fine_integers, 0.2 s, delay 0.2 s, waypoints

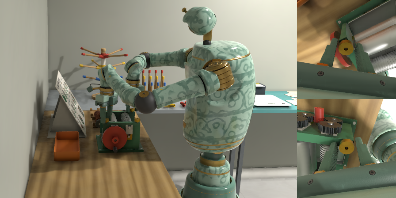R 397 -148 154, 0 0 -100, -88 -47 0, 36. L 523 36 155, 1 0 -100, -58 -81 0, 36. Base. Camera 503 1817 708, -9 -97 -25, -100 8 5
39652,-14791,15420,-26974,16098,14,3618,52253,3646,15477,29911,-9595,121,3629,0,0,0

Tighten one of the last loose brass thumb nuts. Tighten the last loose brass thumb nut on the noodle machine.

39596,-14836,15465,-30028,8940,1,3618,52221,3658,15566,31372,-1938,109,3629,17,9,-5
